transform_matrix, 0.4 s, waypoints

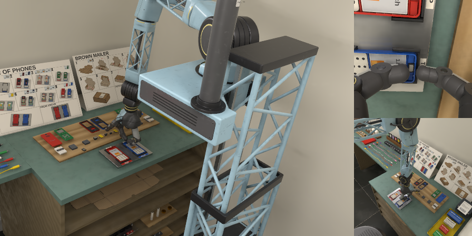R 584 -105 23, 4 0 -100, 100 -2 4, 8, tips 0 -17 158, 30 123 159, 0 14 160, -30 124 158. Camera -554 894 1022, 57 -67 -49, -70 -70 13
matrix: 0.015 0.999 0.036 0.584 1.000 -0.015 -0.004 -0.105 -0.004 0.036 -0.999 0.023; gripper: 0.008; thumb: 0.000 -0.017 0.158; index: 0.030 0.123 0.159; middle: 0.000 0.014 0.160; ring: -0.030 0.124 0.158

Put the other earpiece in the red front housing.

matrix: 0.016 0.999 0.036 0.588 1.000 -0.015 -0.004 -0.103 -0.004 0.036 -0.999 0.040; gripper: 0.010; thumb: 0.000 -0.018 0.158; index: 0.030 0.124 0.157; ring: -0.030 0.124 0.157
